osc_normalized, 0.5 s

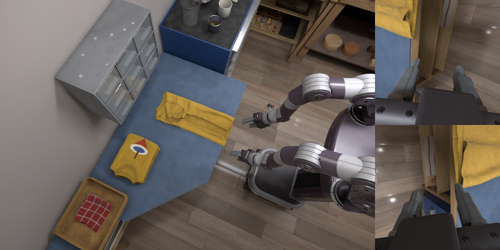R 477 -63 803, 55 16 -82, 81 12 57, 55. L 470 141 785, 56 -6 -83, -83 3 -56, 56. Base. Camera 632 458 1957, 13 -30 -94, -91 -41 0

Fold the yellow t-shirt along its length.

[0.160, 0.074, -0.072, 0.073, -0.425, -0.057, -0.17, 0.164, -0.142, -0.044, -0.038, -0.426, -0.038, -0.20, 0.000, 0.000, 0.000]
